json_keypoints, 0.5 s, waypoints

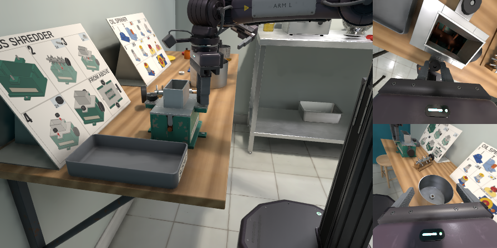R 398 -308 184, 54 74 -41, 84 -42 35, 110. L 387 226 112, 0 0 -100, 46 -89 0, 29. Base. Camera 247 871 351, 25 -87 -43, -96 -28 1
{"right": {"points": [333.4, -396.7, 232.6, 344.0, -281.1, 160.9, 452.7, -335.6, 206.9]}, "left": {"points": [386.6, 225.5, 231.6, 398.0, 204.0, 111.6, 375.5, 247.3, 111.6]}, "base": [0.0, 0.0, 0.000]}

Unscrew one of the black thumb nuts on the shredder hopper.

{"right": {"points": [333.4, -396.7, 232.5, 344.0, -281.1, 160.7, 452.7, -335.5, 206.8]}, "left": {"points": [387.0, 225.2, 231.6, 400.5, 198.0, 111.5, 373.3, 252.8, 111.7]}, "base": [0.0, -0.1, 0.000]}
